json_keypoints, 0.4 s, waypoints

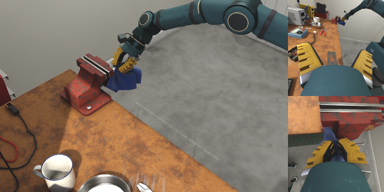R 356 -866 994, 65 -20 -74, 0 -97 26, 9. L 519 73 1089, -5 -99 -11, -100 4 5, 87. Camera 981 -98 1756, -51 -53 -68, -71 71 -1
{"right": {"points": [278.7, -842.1, 1082.7, 356.2, -852.1, 990.6, 356.2, -879.7, 997.9]}, "left": {"points": [525.1, 192.3, 1102.5, 465.8, 75.6, 1091.4, 572.6, 70.9, 1086.5]}}

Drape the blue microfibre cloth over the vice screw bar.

{"right": {"points": [278.9, -856.1, 1093.3, 356.5, -850.7, 997.0, 356.3, -909.0, 1012.5]}, "left": {"points": [525.1, 192.2, 1102.6, 465.8, 75.5, 1091.4, 572.6, 70.8, 1086.5]}}
